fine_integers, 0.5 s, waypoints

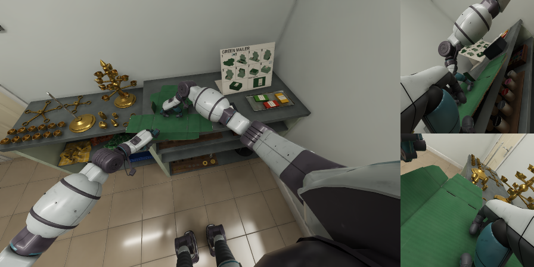R 774 20 2, 2 0 -100, 29 96 0, 27, tips 24 25 133, 25 90 134, 8 54 93. L 587 142 49, 47 -23 -85, -51 71 -48, 16, tips 24 -32 133, 26 -83 134, 9 -54 93. Base. Camera 147 -17 692, 54 -13 -83, -24 -97 0
77433,1974,151,4591,30886,28,2681,2389,2477,13313,2507,9010,13386,844,5385,9258,58731,14244,4935,-9118,25467,-5526,1625,2441,-3183,13275,2580,-8298,13444,852,-5399,9282,0,0,0

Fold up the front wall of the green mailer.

77261,1722,-1537,4598,30777,10,2847,2467,2470,13299,2457,9212,13567,846,5386,9268,60857,9591,2872,-8162,24158,-6782,1548,2388,-3200,13339,2561,-8319,13570,854,-5399,9342,-10,-5,-2
